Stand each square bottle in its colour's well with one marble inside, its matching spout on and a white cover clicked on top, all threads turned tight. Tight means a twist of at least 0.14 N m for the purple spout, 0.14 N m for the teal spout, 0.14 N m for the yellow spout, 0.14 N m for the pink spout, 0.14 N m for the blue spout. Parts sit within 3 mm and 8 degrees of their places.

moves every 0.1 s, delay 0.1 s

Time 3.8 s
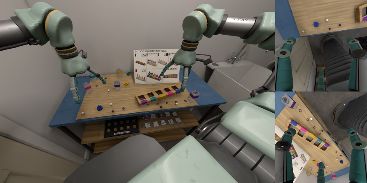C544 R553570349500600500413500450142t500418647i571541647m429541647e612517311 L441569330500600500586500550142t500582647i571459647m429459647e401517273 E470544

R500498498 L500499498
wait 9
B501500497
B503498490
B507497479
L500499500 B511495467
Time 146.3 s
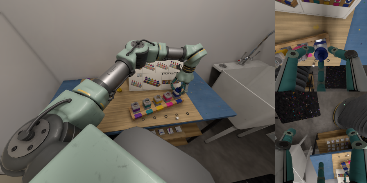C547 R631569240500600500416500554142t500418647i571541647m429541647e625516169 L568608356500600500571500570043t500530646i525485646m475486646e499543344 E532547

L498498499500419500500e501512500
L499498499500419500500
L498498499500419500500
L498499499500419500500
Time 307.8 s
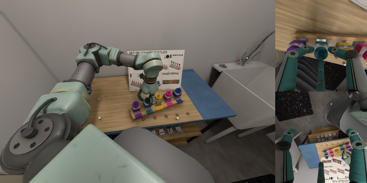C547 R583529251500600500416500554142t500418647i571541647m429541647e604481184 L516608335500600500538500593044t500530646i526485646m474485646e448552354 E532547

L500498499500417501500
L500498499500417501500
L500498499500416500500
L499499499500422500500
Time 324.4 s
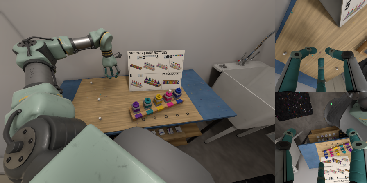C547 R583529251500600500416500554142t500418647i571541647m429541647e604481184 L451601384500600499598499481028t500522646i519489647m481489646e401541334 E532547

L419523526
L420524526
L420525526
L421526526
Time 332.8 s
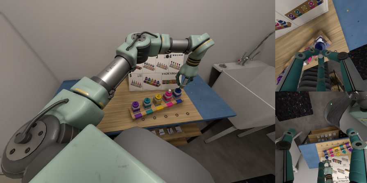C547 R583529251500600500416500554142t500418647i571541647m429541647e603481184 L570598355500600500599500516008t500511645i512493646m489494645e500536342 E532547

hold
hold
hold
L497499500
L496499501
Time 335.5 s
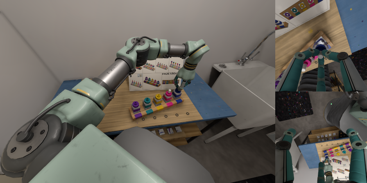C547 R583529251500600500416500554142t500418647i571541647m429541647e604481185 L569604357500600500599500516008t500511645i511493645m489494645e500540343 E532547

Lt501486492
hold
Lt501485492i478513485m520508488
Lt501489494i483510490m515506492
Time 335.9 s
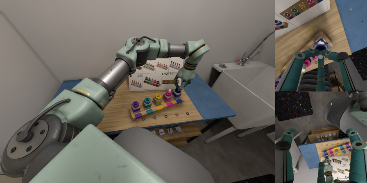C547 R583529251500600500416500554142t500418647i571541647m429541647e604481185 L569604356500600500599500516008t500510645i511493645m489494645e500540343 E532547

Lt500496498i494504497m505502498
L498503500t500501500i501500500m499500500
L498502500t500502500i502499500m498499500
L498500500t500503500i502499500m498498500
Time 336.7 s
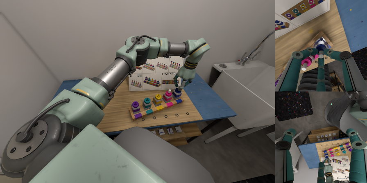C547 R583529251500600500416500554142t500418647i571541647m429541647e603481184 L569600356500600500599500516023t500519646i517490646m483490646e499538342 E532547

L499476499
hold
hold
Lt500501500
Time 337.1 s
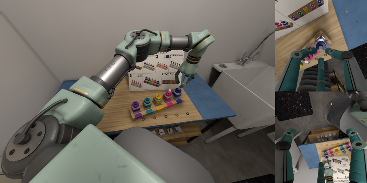C547 R583529251500600500416500554142t500418647i571541647m429541647e603481184 L569595356500600500599500516026t500521646i518490646m481489646e500535342 E532547

hold
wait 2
B500497506
B501493517
B501487531
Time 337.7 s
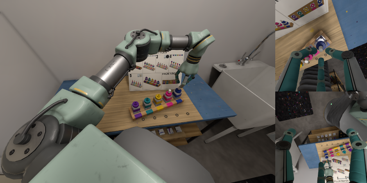C547 R583529251500600500416500554142t500418647i571541647m429541647e604481184 L569595356500600500599500516027t500522646i518490646m481489646e500534342 E532547

B502483544
B502478555
B503474564
B503470572
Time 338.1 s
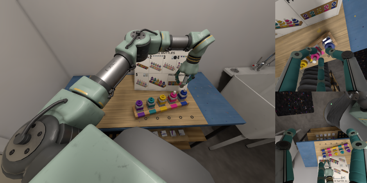C547 R583529251500600500416500554142t500418647i571541647m429541647e604481184 L569595356500600500599500516027t500522646i518490646m481489646e500534342 E532547

B504468578
B505467582
B505467584
B505467583
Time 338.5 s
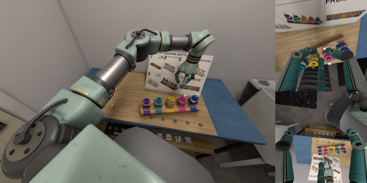C547 R583529251500600500416500554142t500418647i571541647m429541647e606481187 L569595356500600500599500516027t500522646i518490646m481489646e498534341 E532547

B504468579
B504470574
B503473566
B503477557
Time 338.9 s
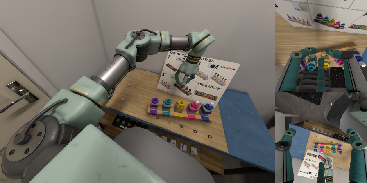C547 R583529251500600500416500554142t500418647i571541647m429541647e605481186 L569595356500600500599500516027t500522646i518490646m481489646e498534341 E532547

B502481546
B501486534
B500492521
hold
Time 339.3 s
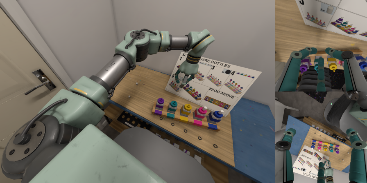C547 R583529251500600500416500554142t500418647i571541647m429541647e603481184 L569595356500600500599500516027t500522646i518490646m481489646e499534342 E532547

hold
hold
hold
hold
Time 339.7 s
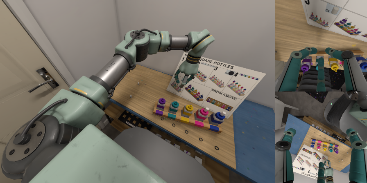C547 R583529251500600500416500554142t500418647i571541647m429541647e604481184 L569595356500600500599500516027t500522646i518490646m481489646e500534342 E532547

hold
hold
hold
hold
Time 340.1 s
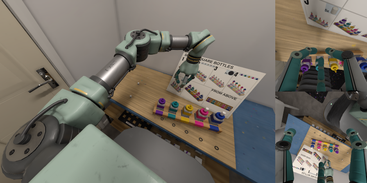C547 R583529251500600500416500554142t500418647i571541647m429541647e603481184 L569595356500600500599500516027t500522646i518490646m481489646e499534342 E532547

L487490500500497500500
L473483501500494500500
L451484503500493500500
L433493505500494500500
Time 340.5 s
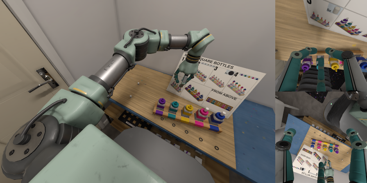C547 R583529251500600500416500554142t500418647i571541647m429541647e603481184 L566593356500600500598500518027t500522646i518490646m481489646e497533343 E532547

L420505506500496500500
L415514506500497500500
L415520506
L415524505499498500500
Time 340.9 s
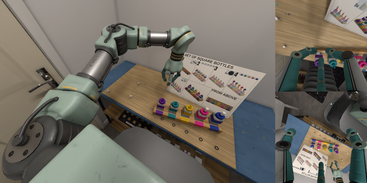C547 R583529251500600500416500554142t500418647i571541647m429541647e604481184 L542594358500600501597500524027t500522646i518490646m481489646e469533351 E532547

L417527505499498500500
L417530505499497500500
L419534505500497500500
L421538505500497501500
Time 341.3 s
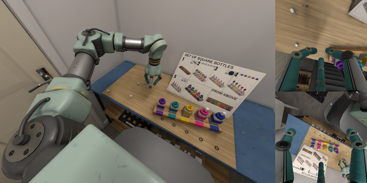C547 R583529251500600500416500554142t500418647i571541647m429541647e604481184 L516602361501600500597499526027t500522646i518490646m481489646e443539352 E532547

L427543505500497501500
L434547504500496501500
L450546502500495500500
L466541501500495500500
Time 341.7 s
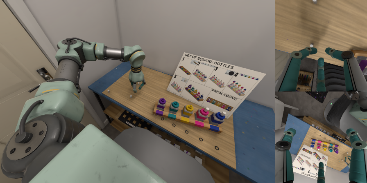C547 R583529251500600500416500554142t500418647i571541647m429541647e604481184 L497614362500600500596500529027t500522646i518490646m481489646e428544349 E532547

L482527500
L492514500
hold
hold
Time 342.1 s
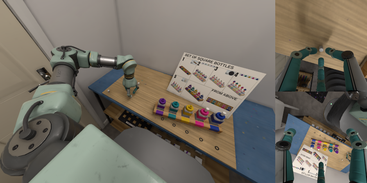C547 R583529251500600500416500554142t500418647i571541647m429541647e604481184 L488625363500600500594500533027t500522646i518490646m481489646e421550346 E532547

hold
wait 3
L501499498
hold
hold
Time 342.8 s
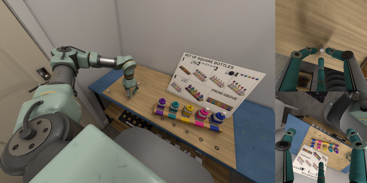C547 R583529251500600500416500554142t500418647i571541647m429541647e604481184 L488625363500600500594500533027t500522646i518490646m481489646e421550346 E532547

L501498499
hold
hold
L500504499
L500510499
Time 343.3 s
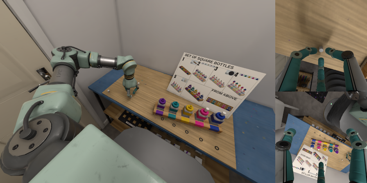C547 R583529251500600500416500554142t500418647i571541647m429541647e604481184 L488625363500600500594500533027t500522646i518490646m481489646e421550347 E532547

L500516499
L500518499
L500515499
L500511499
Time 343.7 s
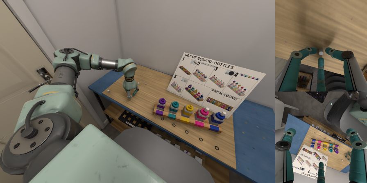C547 R583529251500600500416500554142t500418647i571541647m429541647e604481184 L488630363500600500594500533027t500522646i518490646m481489646e422552347 E532547

L500506499
hold
hold
hold
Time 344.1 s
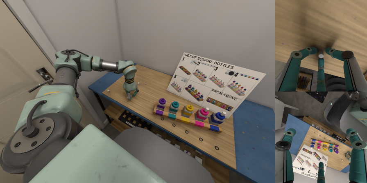C547 R583529251500600500416500554142t500418647i571541647m429541647e604481184 L488632363500600500594500533027t500522646i518490646m481489646e422554347 E532547

hold
Lt500492500i496502500m504502500
Lt500490500
Lt500496500i496502500m504502500
Lt500496500i496502500m504503500
Li496502500m504503500
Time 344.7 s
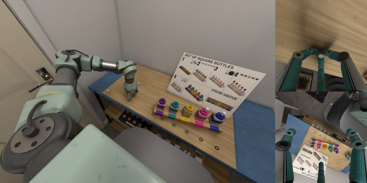C547 R583529251500600500416500554142t500418647i571541647m429541647e604481184 L488632363500600500594500533017t500515646i515491646m485491647e422554347 E532547

Lt500498499i498501499m502502499
Lt500492496i489506494m511506494
Lt500486493i482510489m518510489
Lt500484491i481511487m520511487
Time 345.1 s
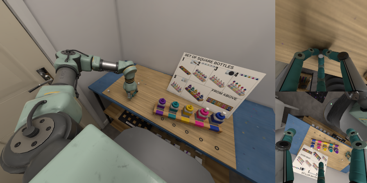C547 R583529251500600500416500554142t500418647i571541647m429541647e604481184 L488632363500600500594500533010t500512646i511493645m488493646e422554347 E532547

Li481511487m520511486
L500494498i482511488m520511487
L500485498t500486492i483510489
L502474497i482510489
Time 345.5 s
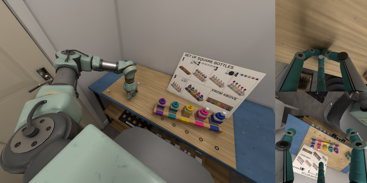C547 R583529251500600500416500554142t500418647i571541647m429541647e604481184 L488632363500600500594500533008t500511645i511494645m488493646e422554347 E532547

L506465495
L514457491
L527451484
L539447477
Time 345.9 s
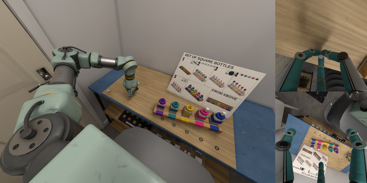C547 R583529251500600500416500554142t500418647i571541647m429541647e604481184 L491622361500600500594500533008t500511645i511494645m488493646e424548347 E532547

L550447471
L556449467
L559453464t500487493i483509489m519511487
L561456463
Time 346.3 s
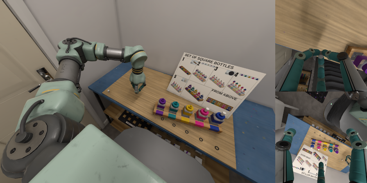C547 R583529251500600500416500554142t500418647i571541647m429541647e604481184 L506606353500600500594500533008t500511645i511494645m488493646e438540351 E532547

L563460463
L564468462
L565479462
L557494466500500500500
